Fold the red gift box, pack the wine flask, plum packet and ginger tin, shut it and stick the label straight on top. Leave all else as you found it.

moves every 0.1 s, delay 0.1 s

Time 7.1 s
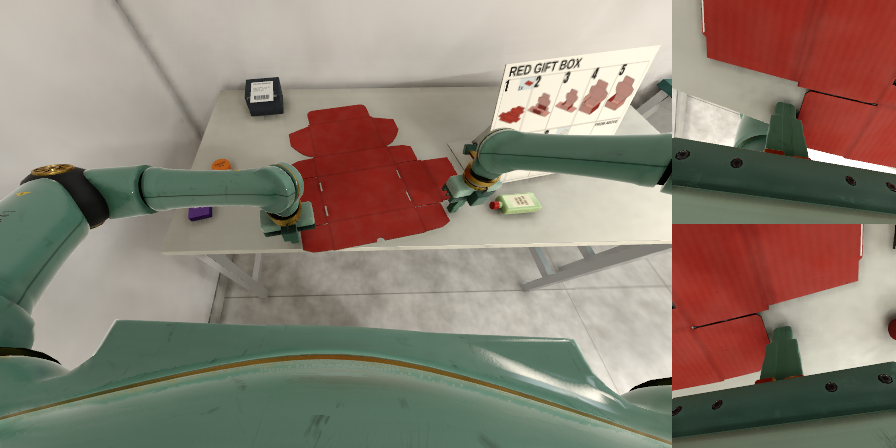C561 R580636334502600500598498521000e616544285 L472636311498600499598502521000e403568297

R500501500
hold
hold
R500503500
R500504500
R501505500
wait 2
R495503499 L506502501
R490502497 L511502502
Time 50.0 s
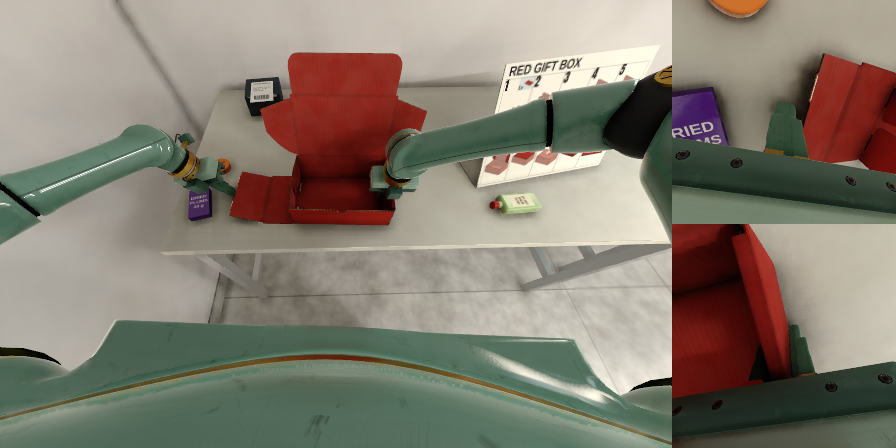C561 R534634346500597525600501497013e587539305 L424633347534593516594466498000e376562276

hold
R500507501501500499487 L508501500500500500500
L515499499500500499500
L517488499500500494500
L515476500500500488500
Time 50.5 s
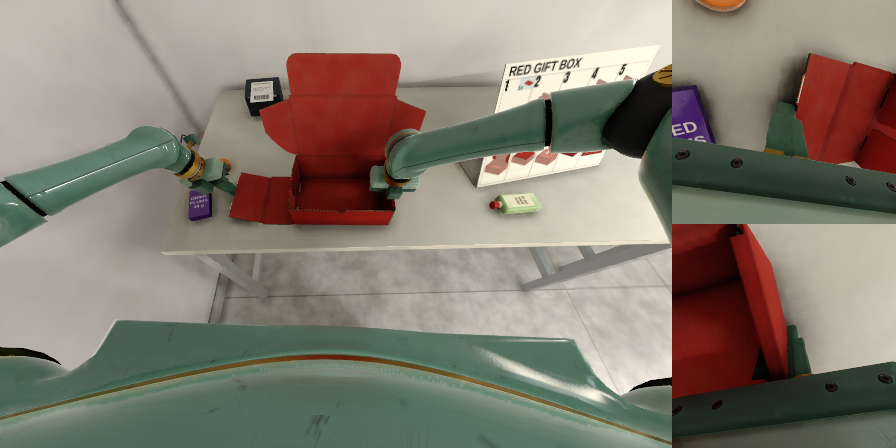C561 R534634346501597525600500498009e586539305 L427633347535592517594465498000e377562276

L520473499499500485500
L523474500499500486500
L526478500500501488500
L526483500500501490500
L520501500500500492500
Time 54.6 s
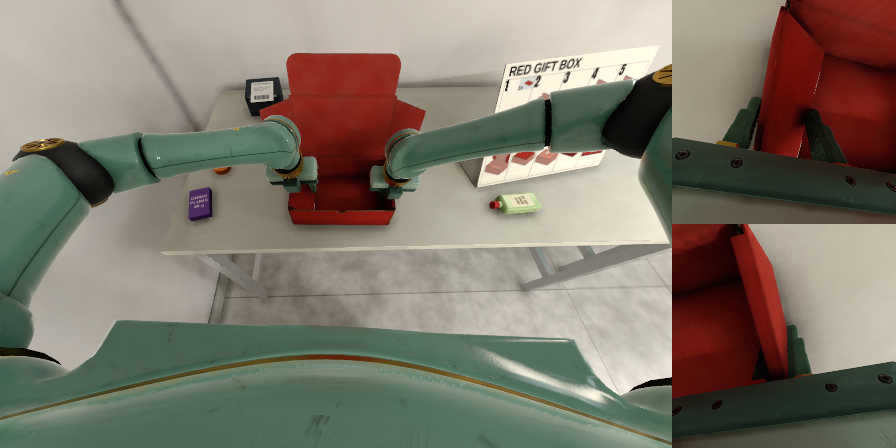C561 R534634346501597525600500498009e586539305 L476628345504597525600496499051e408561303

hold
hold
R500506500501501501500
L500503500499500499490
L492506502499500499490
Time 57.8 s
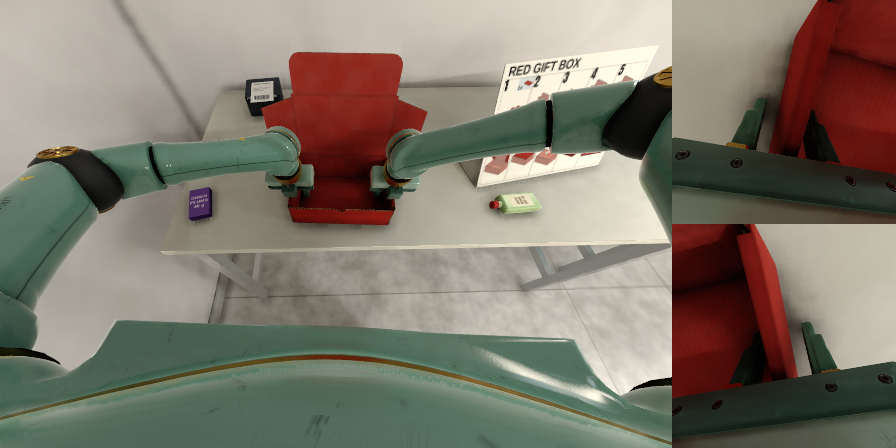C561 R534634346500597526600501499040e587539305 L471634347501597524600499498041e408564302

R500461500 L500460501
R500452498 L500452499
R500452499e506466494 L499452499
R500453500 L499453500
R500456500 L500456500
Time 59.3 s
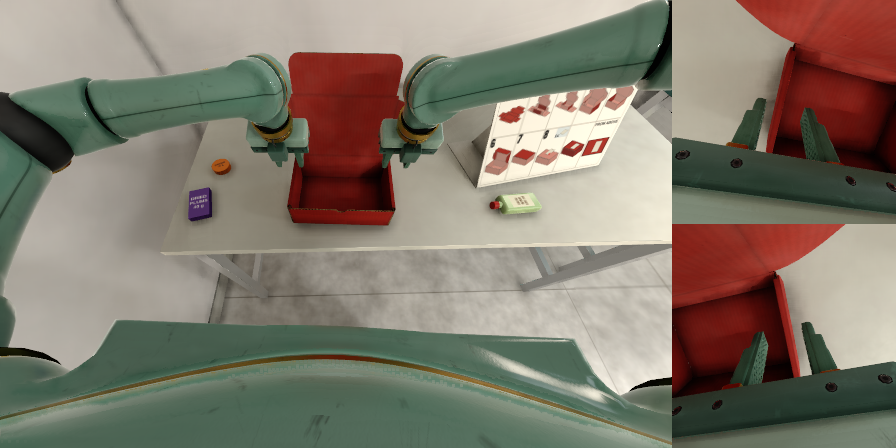C561 R534603346500597526600501498040e592519300 L471603347501597526600500499041e404547305

hold
hold
R523505499499510500540
R546511497498520501540
R556513496498525502538
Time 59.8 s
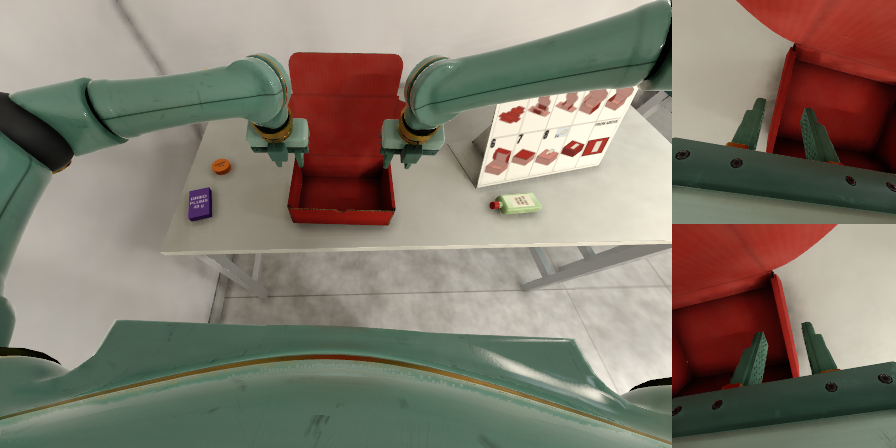C561 R538604346501597525600500493045e594519300 L471603347501597526600500499041e404547305

R555513495498525502500e531509482
R554513495498525501500e532515480
R555513495498525501500e530515479
R555513496498525502500e528517478
R555513496498525502500e525516478
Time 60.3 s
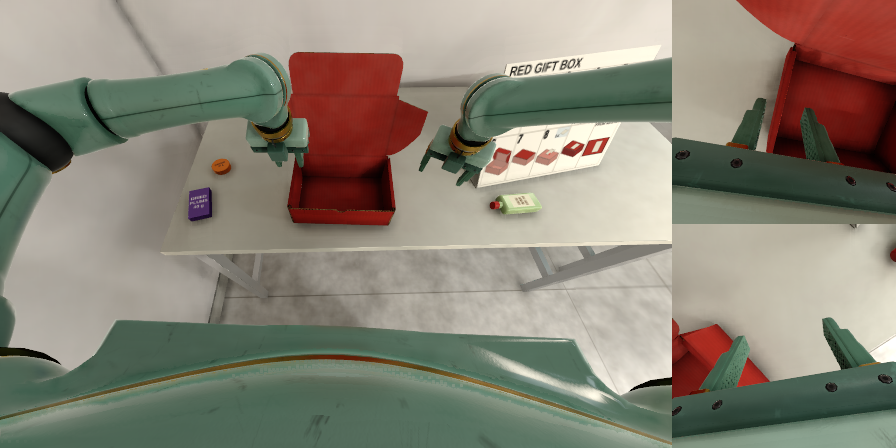C561 R567611344508598519586503450083e610525290 L471603347501597526600500499041e404547305

R555513495498525501500
R554512495498525501500
R553512495498525501500
R554513495498525502500e514515483
R554513495498524501500e512515484
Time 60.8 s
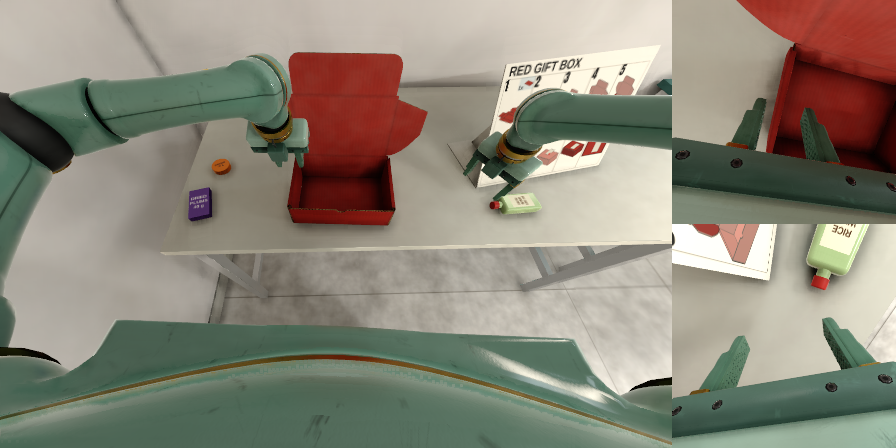C561 R596618341512599511555502416083e621531279 L471603347501597526600500499041e404547305

R554513495498524501500e508510488
R553512496499525501500e504507494
R550511496499523501500e502507497
R531507497499514501500
R511502499500505500500
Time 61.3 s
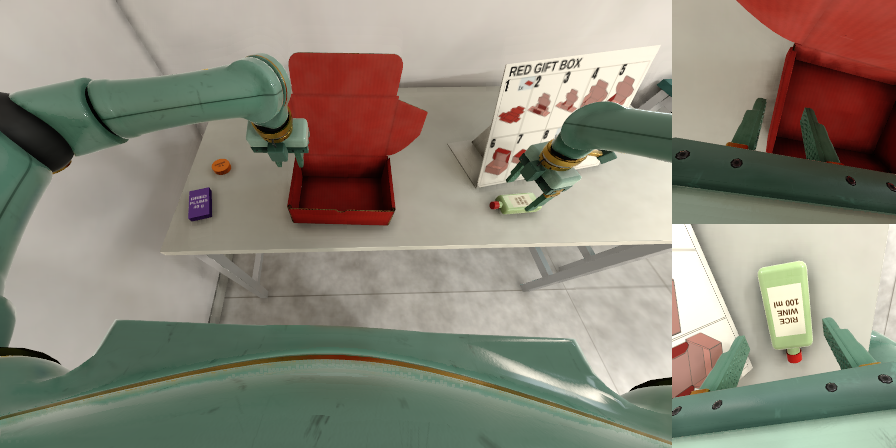C561 R624625339512599502513500401083e625537274 L471603347501597526600500499041e404547305

hold
hold
R500500500500500500500
R500500500
R499508498
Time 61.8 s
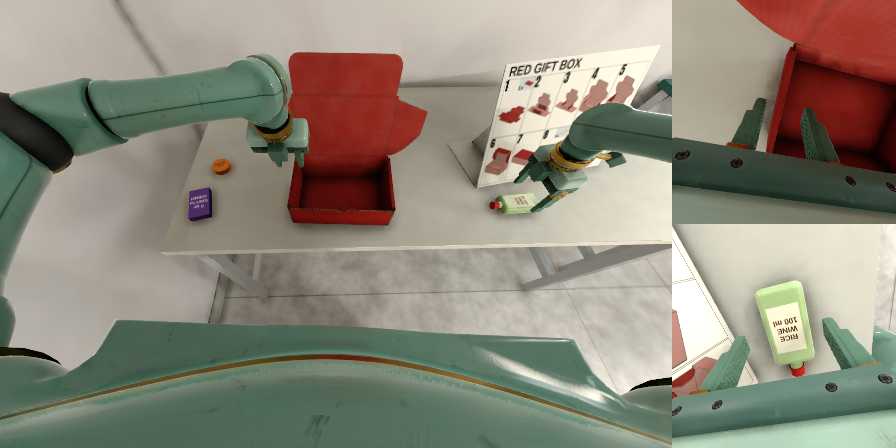C561 R627626339512599501508500400083e625538274 L471603347501597526600500499041e404547305

R497522496500499500500
R498527496
R499520497
R500509499
hold
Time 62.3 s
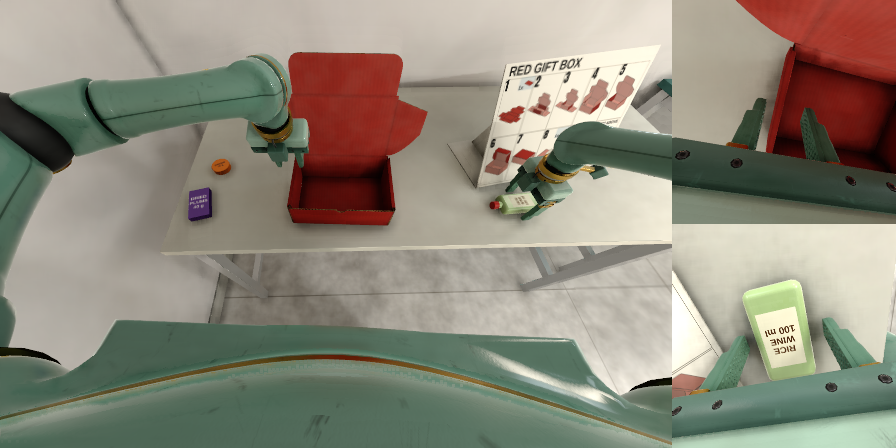C561 R626635338512599501509499400083e623542276 L471603347501597526600500499041e404547305

hold
hold
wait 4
R500499500500500500460
R500499500500500500460
R500499500500500500460
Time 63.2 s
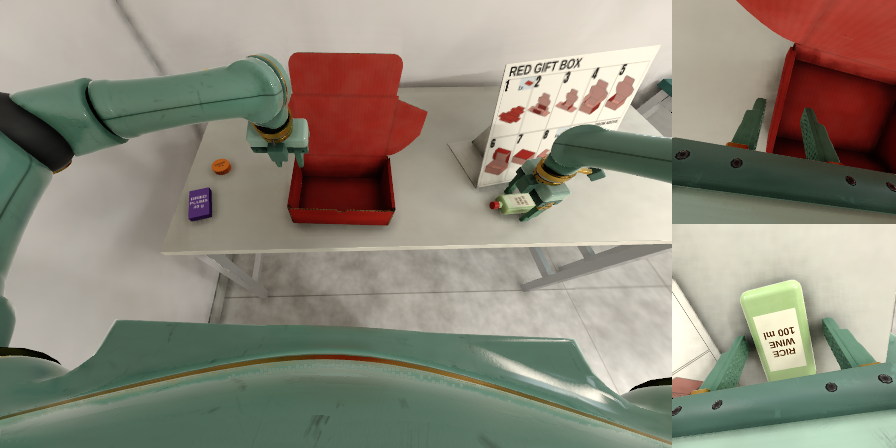C561 R626635338512599501509500400078e623542276 L471603347501597526600500499041e404547305

R500500499500500500460
R500500499500500500490
R500500499500500500490
R500492500501500500490
R500478499
R500466500
R499462499
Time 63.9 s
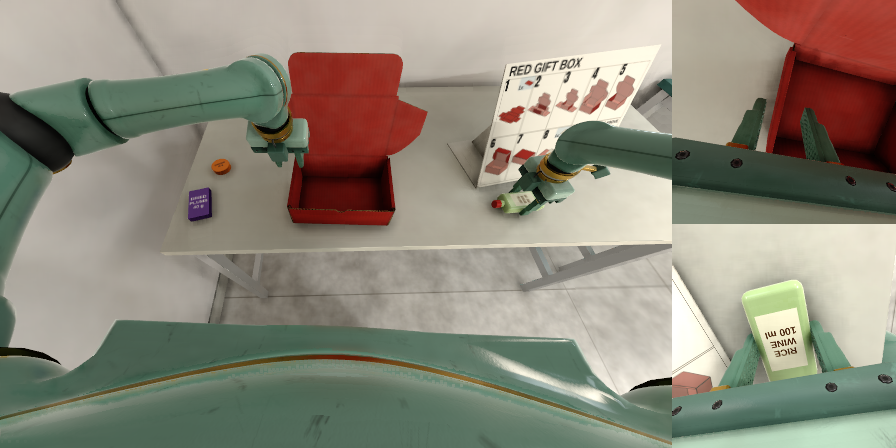C561 R626632338512599502509500400055e624540274 L471603347501597526600500499041e404547305

R499470499
R500485500
R500496500499500500500
R500499500
hold
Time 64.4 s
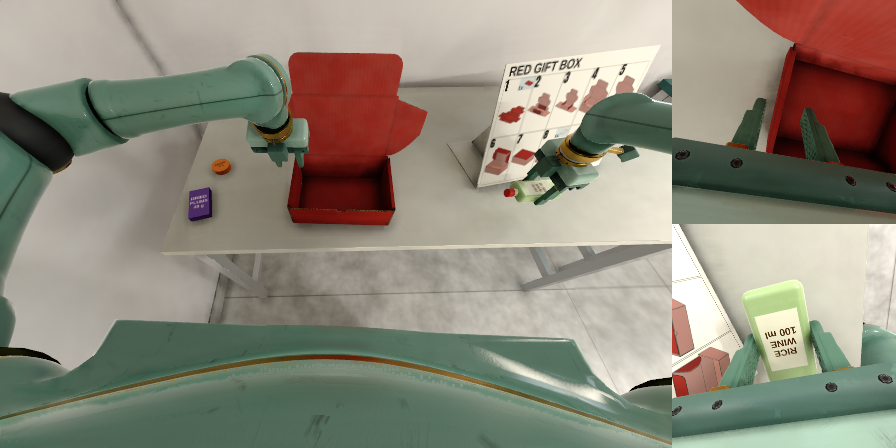C561 R626620338512599501509500400055e626536271 L471603347501597526600500499041e404547305

R488496500500495500500
R465493502500486500500e497493505
R448490504500480500500e494490509
R443489505500479500500
R443489504500479500500
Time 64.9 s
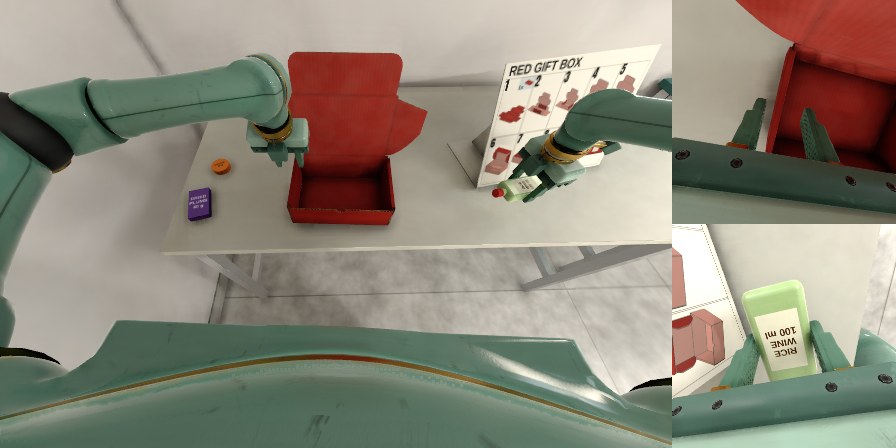C561 R614618339512599503526500403055e625533273 L471603347500597526600500499041e404547305

R443491503500478500500
R443490504500478500500
R443490504500478500500
R443490504500478500500
R443490504500478501500e477494523
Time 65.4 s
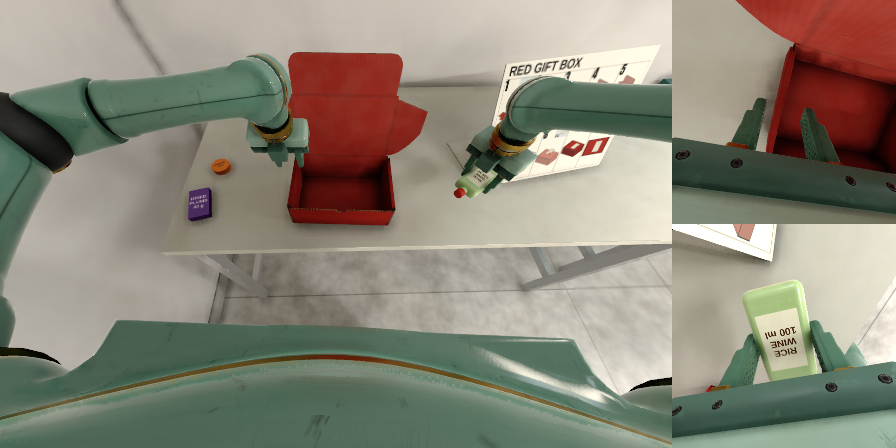C561 R584613341510599507561499421055e618531283 L471603347500597526600500499041e404547305

R444490504500479501500e473492524
R444490504500479500500
R443490504500478500500
R443491503500478500500
R443494503500479500500
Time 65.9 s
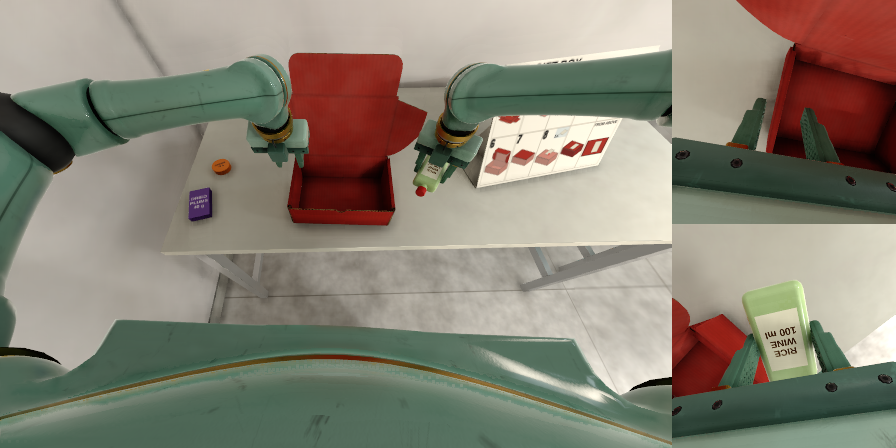C561 R554609344506599510587499451055e603528296 L471604347500597526600500499041e404547305

R443497504500478501500
R443501504500478501500
R443504504501478501500
R456505502501483500500
R478502500
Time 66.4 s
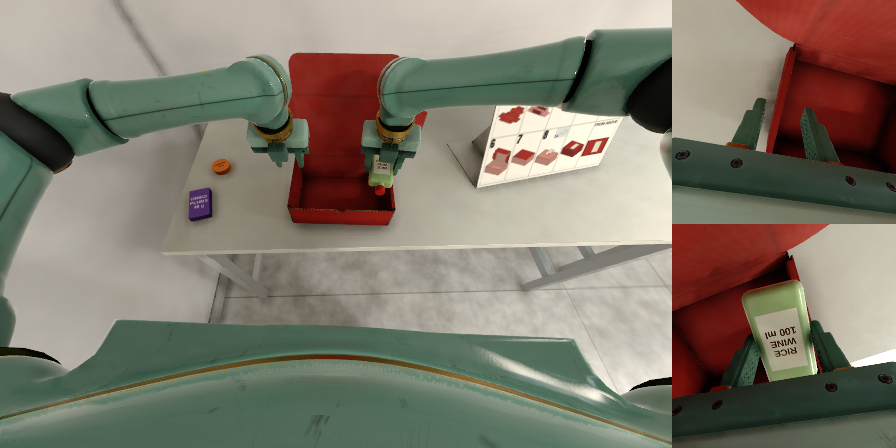C561 R524609346502599511599500490055e583532306 L471604347500597526600500499041e404547305

hold
R501499500
hold
R500509500
R500526500
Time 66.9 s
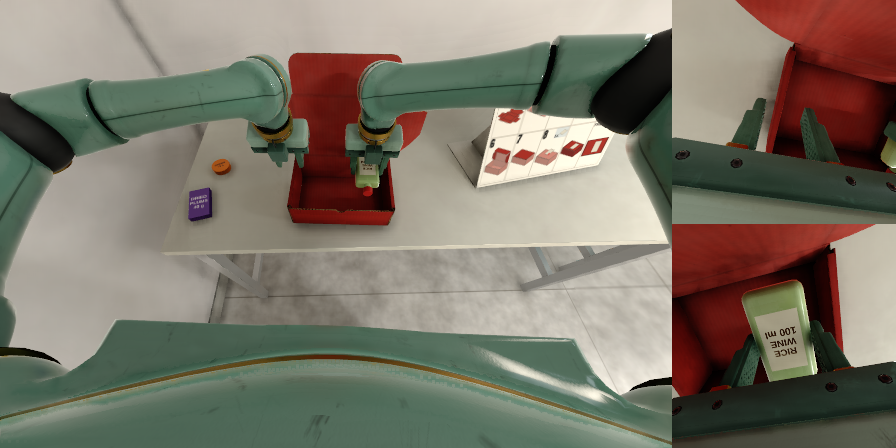C561 R518610346501599512600500497055e578533307 L471604347501597526600500499041e404547305

R501539500
R501543500
R501537499
R500525498
R500516499
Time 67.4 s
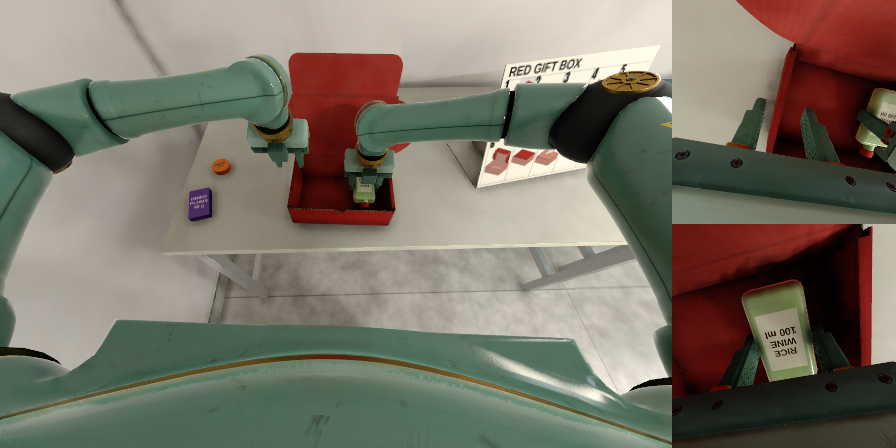C561 R518628346501599512600499497055e576545307 L471604347501597526600500499041e404547305

R500513500
R500510500
R500505499
hold
hold
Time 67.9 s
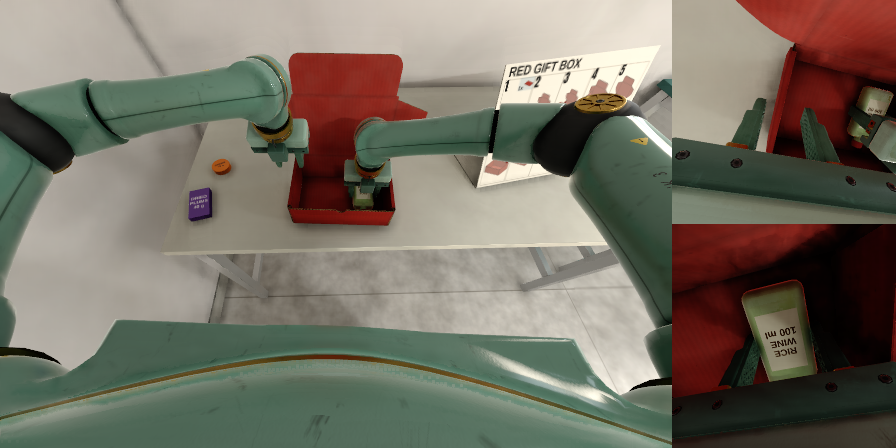C561 R518635346501599512600499497055e575549307 L471604347501597526600500499041e404547305

hold
R500499500500500500517
hold
hold
hold
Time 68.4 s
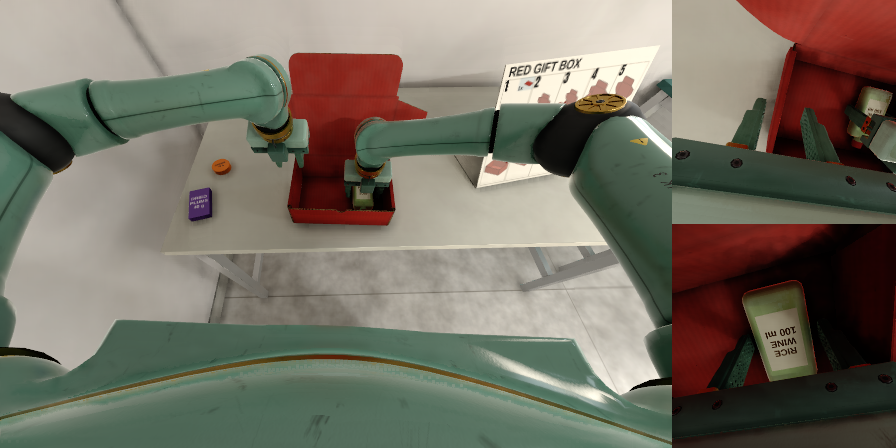C561 R518635346501599512600500496072e575549307 L471604347501597526600500499041e404547305

R500489499
R500469499
R501454499
R501450499e508465501
R500454499
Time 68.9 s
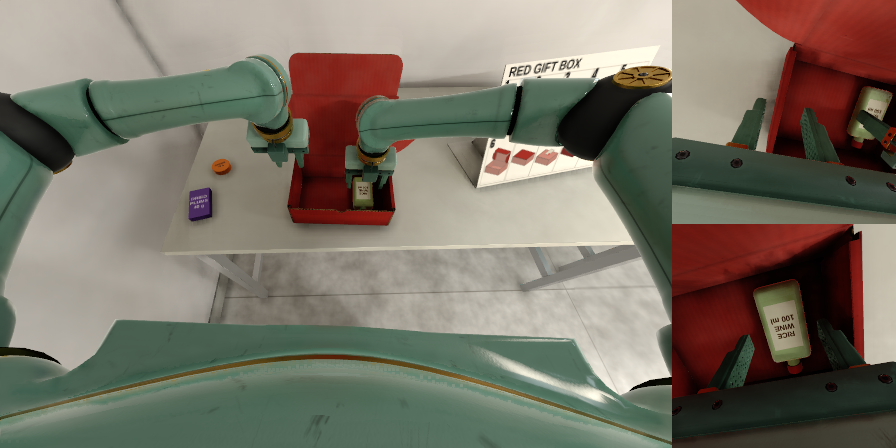C561 R519621346501599512600500497072e577542307 L471604347501597526600500499041e404547305

R500460499
R500472499
R500486499
hold
hold
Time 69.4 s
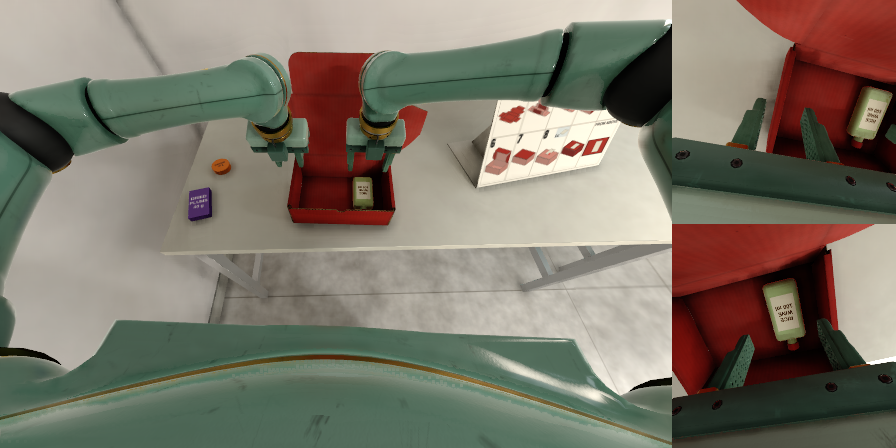C561 R518606346501599512600500496072e579530307 L471603347501597526600500499041e404547305

hold
R520500499 L478506497499498500540
R539500499 L456514495497495500540
R548499499 L446517493497494500527
R547499498 L446517493497494500500
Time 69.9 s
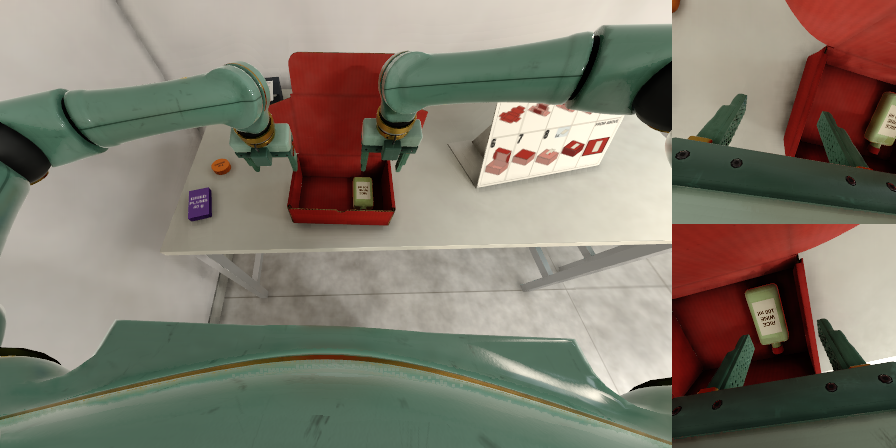C561 R529606346501599512600500496072e586530305 L459607346500597523600500503082e397548301

R547499498 L447517494497493500500
R544500498500500500500 L447517494496493500500
R528500499 L446516494496494500500
R510500499 L446516494497494499500
L446517494497494499500
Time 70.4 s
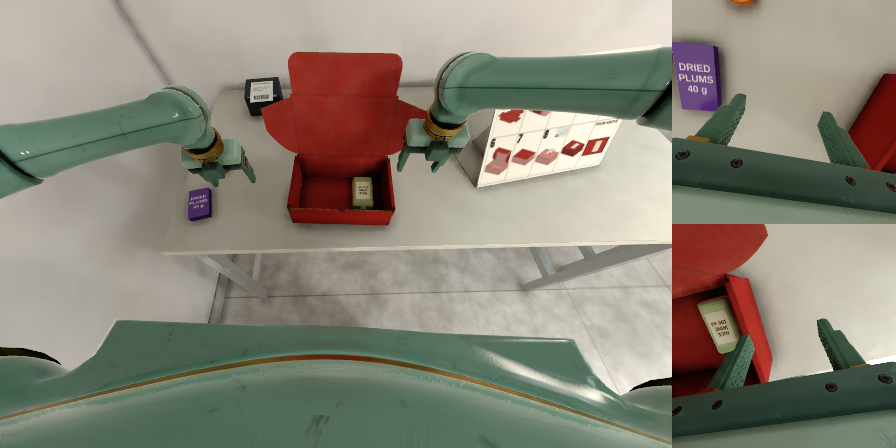C561 R548606345500599512600500497072e603531296 L431616342498598517599500515082e380550286

L446517493497493500500
L447517494497493500500
L451516494497494500500
L469509496
L488502498
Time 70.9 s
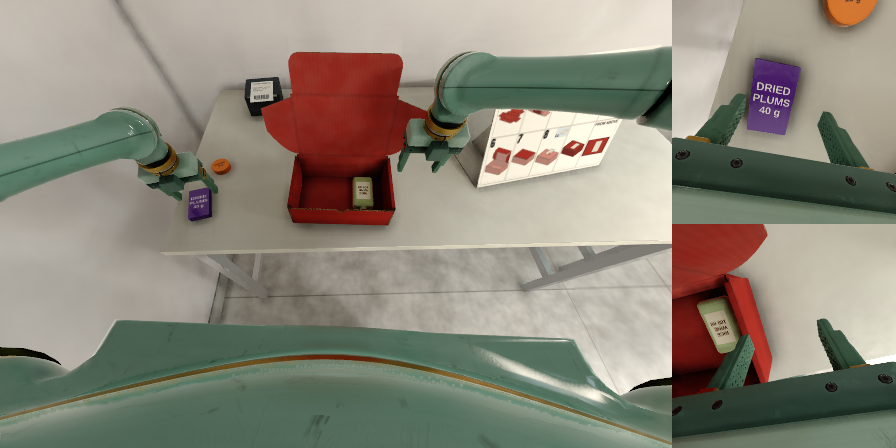C561 R548606345500599512600500497072e603531296 L404625339497599511597500526082e371550273

hold
hold
hold
L500500500
L500508499500499500500
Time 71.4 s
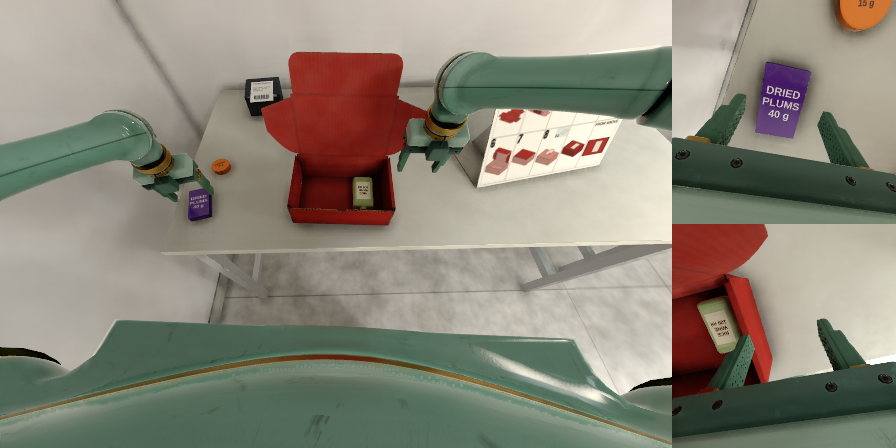C561 R548606345500599512600500496072e603531296 L403625339497599511597500526082e371550272

L500523497500498500500e503505503
L500528497500498500500
L500520498
L500509499501499500500
hold
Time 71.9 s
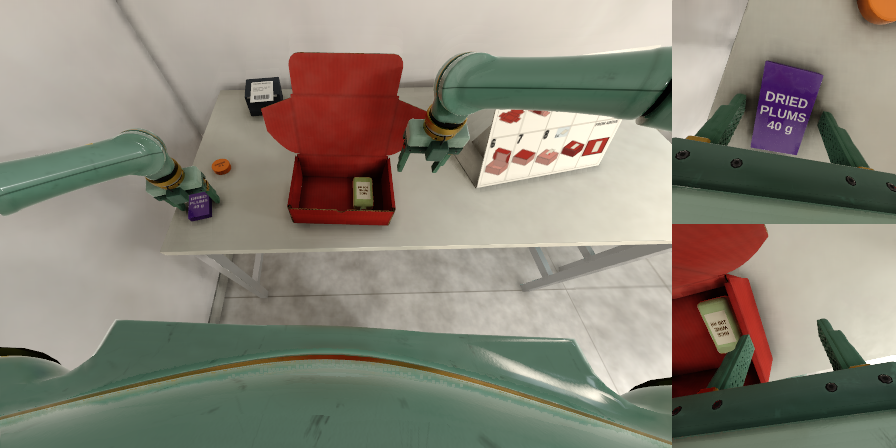C561 R548607345500599512600500496072e603531296 L403635338497599511596500528082e372553273

L501500499
L500500499
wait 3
L500499499
L500498499
hold
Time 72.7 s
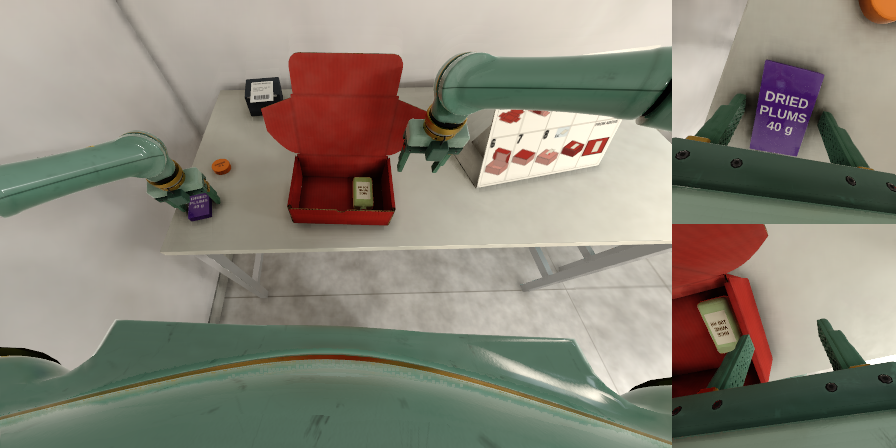C561 R548607345500599512600500496072e603531296 L403635338497599512596500528082e372553273

hold
hold
L500500500500500500460
L500500499500500500460
L500500499500500500460
L500499499500500500490
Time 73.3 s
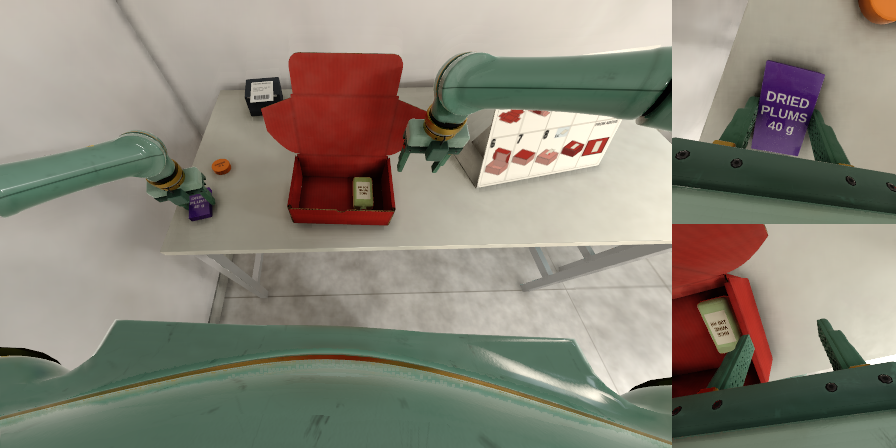C561 R548607345500599512600500496072e603531296 L403635338497599512596500528054e372553273

L500492500500500500490
L500478500500500500490
L500467499
L500463499
L500472499
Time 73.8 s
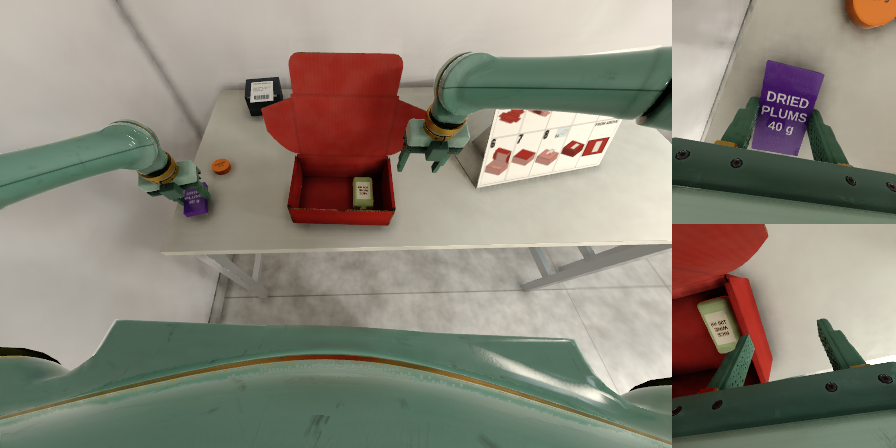C561 R548607345500599512600500496072e603531296 L403627338496599512596500528053e370550271

L500486500
hold
hold
hold
L524494501500503500500
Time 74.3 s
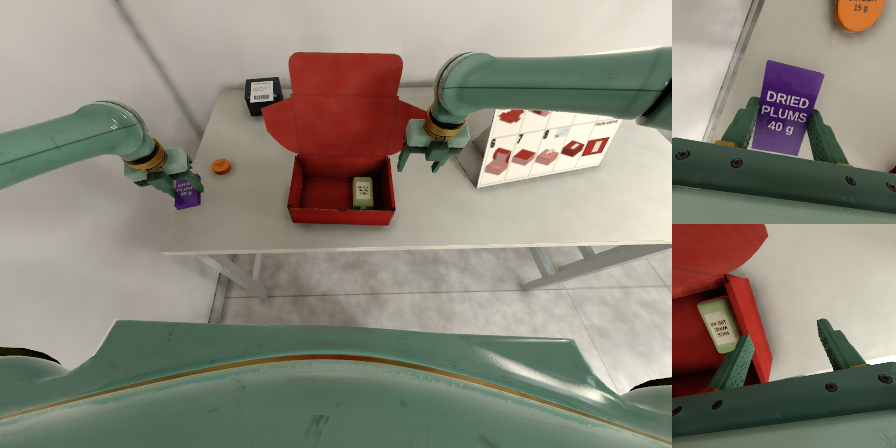C561 R548607345500599512600500496072e603531296 L403620338496599512596500528053e370548270

L547490503500505500500
L558488504500506501500
L557488503500506500500
L556487503500506500500
R500499499 L556488503500506500500e527497533
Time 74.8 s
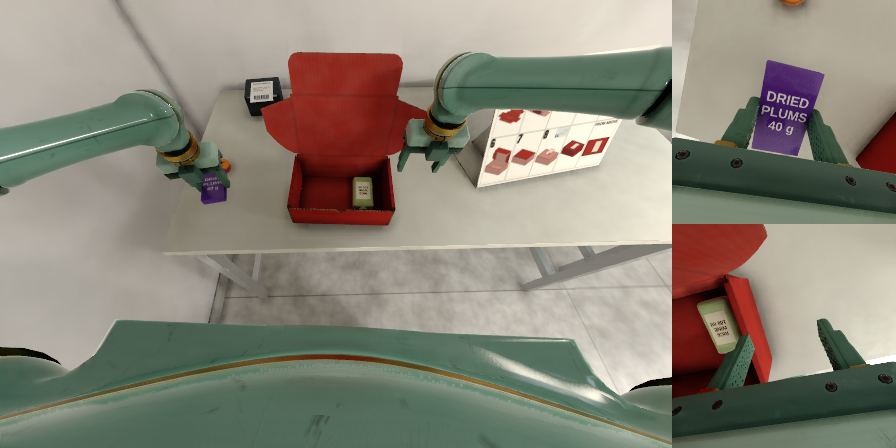C561 R548607345500599512600500496072e603531296 L424616339497599512598501521053e376549281

L557488503500506499500
L557488503500507499500
L557487503500507500500
L557488503500506500500
L557491504500506500500
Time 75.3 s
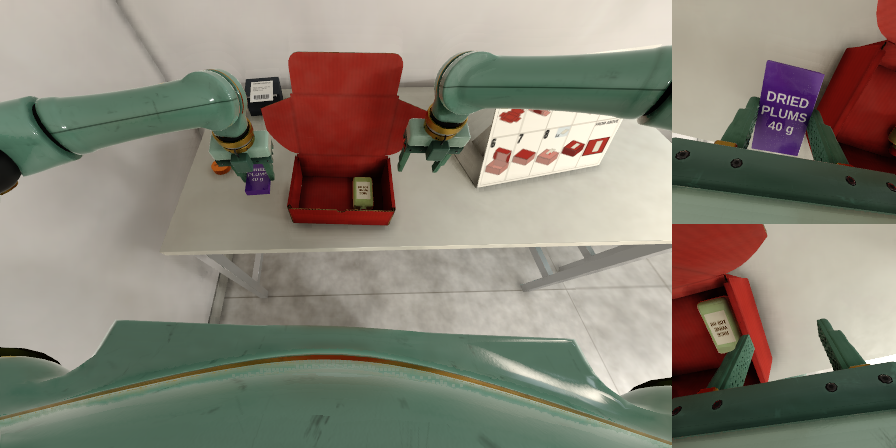C561 R548606345501599512600500496072e603531296 L454609341498599512600500509053e393547298

L557496504500506499500
L557502503500506499500
L552506503501506499500
L533505501501504500500
L512502500
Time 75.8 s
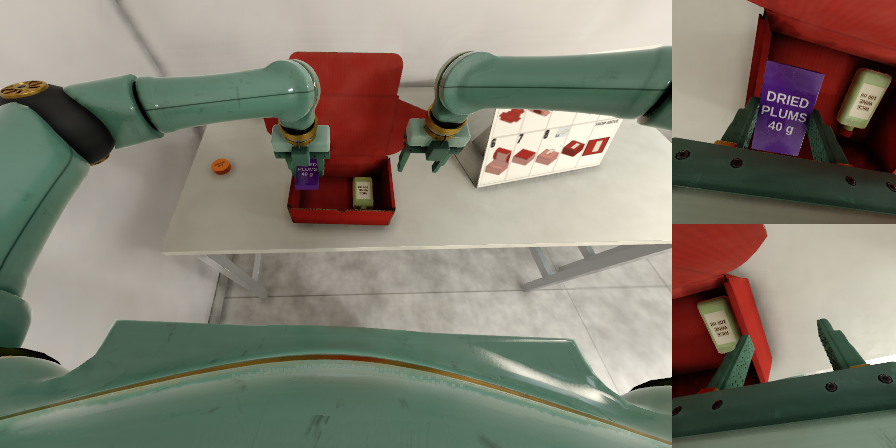C561 R548606345500599512600500496072e603531296 L484609344500599512600500498053e417548310

hold
hold
hold
hold
L500517500
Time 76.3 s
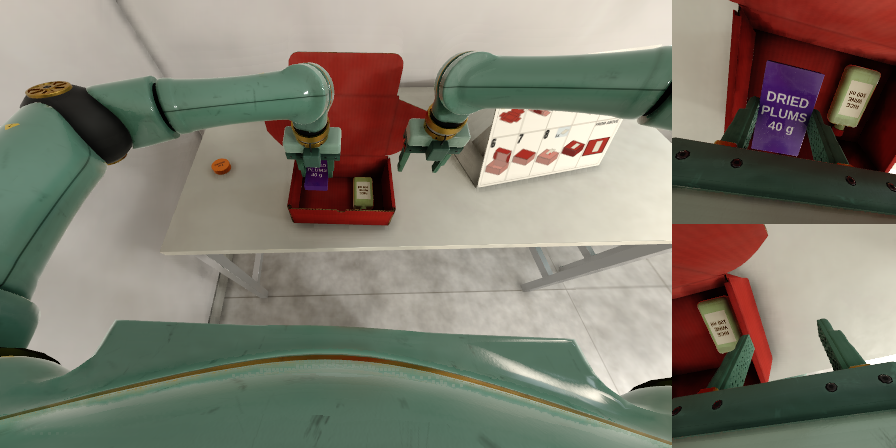C561 R548606345500599512600500496072e603531296 L487609344500599512600500497053e420548310

L499536500
L500545500
L500542500
L500531499
L500521499
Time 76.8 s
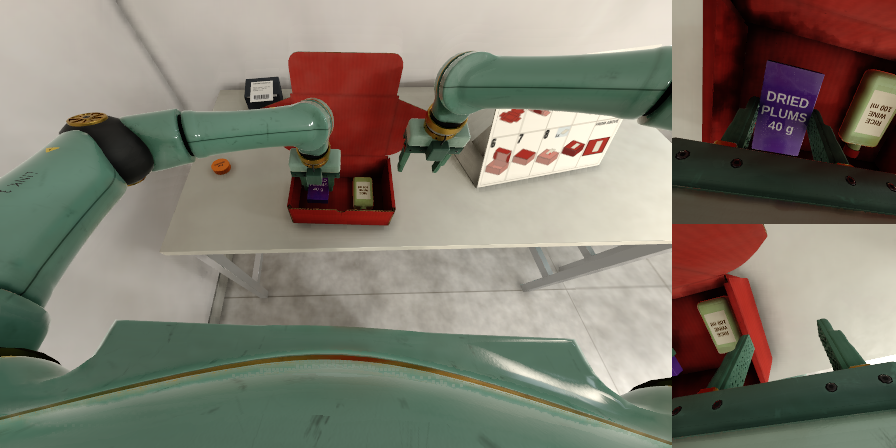C561 R548606345500599512600500496072e603531296 L487626344500599512600501497053e422558308

L500515500
L500513500
L500508500
hold
hold
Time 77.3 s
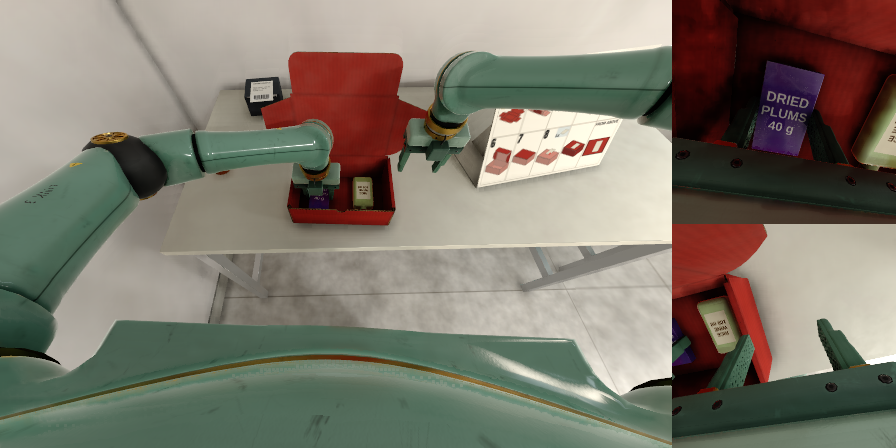C561 R548606345500599512600500496072e603531296 L487634344500599512600500497053e423563307

L500500499500500500518
hold
hold
hold
L500495500
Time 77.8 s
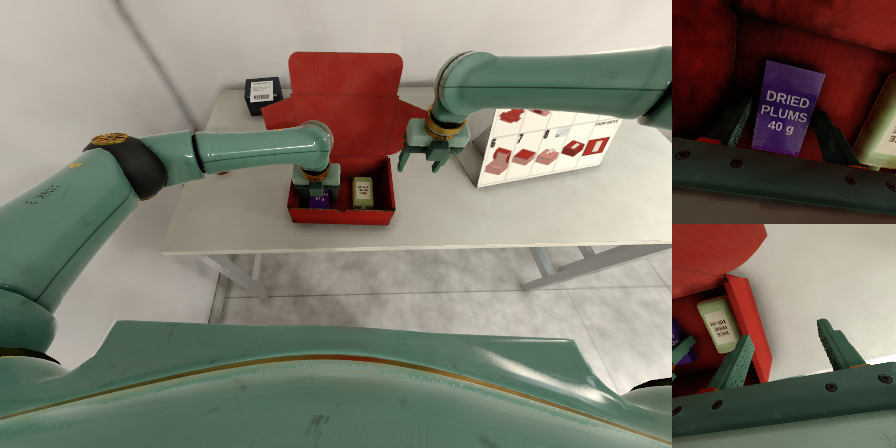C561 R548606345500599512600500496072e603531296 L487634344500599512600500497071e423563307

L500478500
L500460499
L499451499
L497451500499501500500
L489456504499507501500
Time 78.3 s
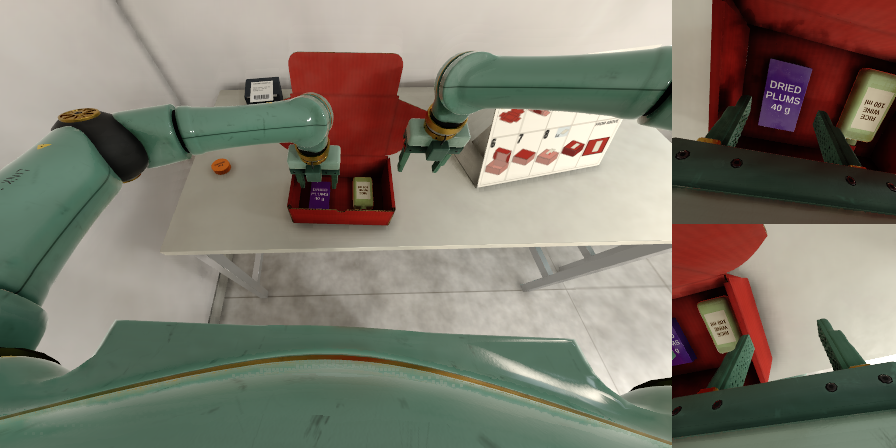C561 R548606345500599512600500496072e603531296 L487621344500599513600500497071e421555309

L477465508499514501500
L463480513498522502500
L452492518498527502500
L448499520498530502500
L447500520498531502500
